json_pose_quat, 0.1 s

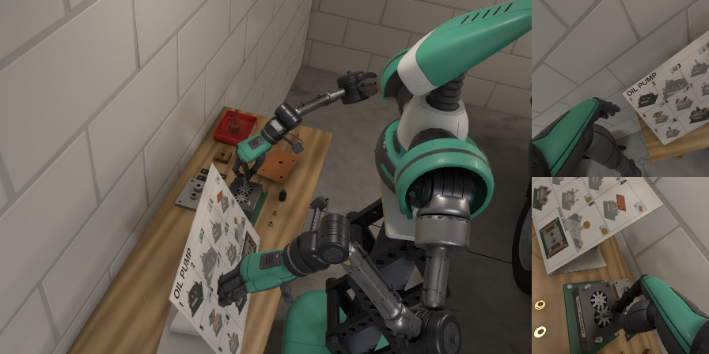R 440 -107 113, 7 -7 -100, 84 54 2, 0, tips 14 38 124, 23 46 124, 6 58 126, -10 43 56, -22 42 51. L 373 465 342, 0 0 -100, -100 0 0, 96, tips 15 12 123, 21 -106 124, 4 -106 125, -13 -107 122, -28 -104 102. Base. Camera 390 1023 1132, 0 -74 -67, -99 -9 11
{"right": {"position": [0.440, -0.107, 0.113], "rotation": [0.047, 0.479, 0.876, -0.012], "gripper": 0.000, "thumb": [0.014, 0.038, 0.124], "index": [0.023, 0.046, 0.124], "middle": [0.006, 0.058, 0.126], "ring": [-0.010, 0.043, 0.056], "little": [-0.022, 0.042, 0.051]}, "left": {"position": [0.373, 0.465, 0.342], "rotation": [0.001, -0.707, 0.707, 0.000], "gripper": 0.096, "thumb": [0.015, 0.012, 0.123], "index": [0.021, -0.106, 0.124], "middle": [0.004, -0.106, 0.125], "ring": [-0.013, -0.107, 0.122], "little": [-0.028, -0.104, 0.102]}, "base": [0.000, 0.000, 0.000]}

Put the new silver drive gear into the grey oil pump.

{"right": {"position": [0.440, -0.107, 0.110], "thumb": [0.014, 0.048, 0.121], "index": [0.024, 0.049, 0.126], "middle": [0.006, 0.049, 0.122], "ring": [-0.011, 0.042, 0.056], "little": [-0.021, 0.041, 0.051]}, "left": {"position": [0.373, 0.466, 0.342]}}
